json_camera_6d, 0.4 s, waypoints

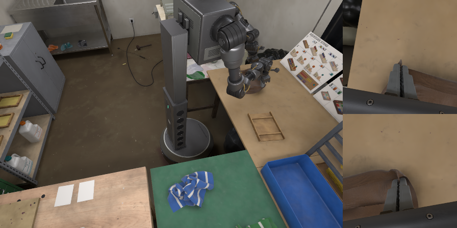R 693 -220 1395, 31 57 76, 13 77 -63, 2. L 699 -405 1542, 43 54 73, 12 76 -63, 3. Base. Camera 1864, -4 -63 -77
{"right": {"position": [0.693, -0.220, 1.395], "rotation": [0.943, -0.291, -0.160, 0.129, 0.765, -0.631], "gripper": 0.002}, "left": {"position": [0.699, -0.405, 1.542], "rotation": [0.897, -0.360, -0.258, 0.123, 0.763, -0.634], "gripper": 0.003}, "base": [0.000, 0.000, 0.000]}

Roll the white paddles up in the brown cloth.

{"right": {"position": [0.694, -0.222, 1.390], "rotation": [0.937, -0.303, -0.175, 0.130, 0.766, -0.630], "gripper": 0.000}, "left": {"position": [0.696, -0.409, 1.538], "rotation": [0.890, -0.367, -0.269, 0.124, 0.764, -0.633], "gripper": 0.005}, "base": [0.000, 0.000, 0.000]}
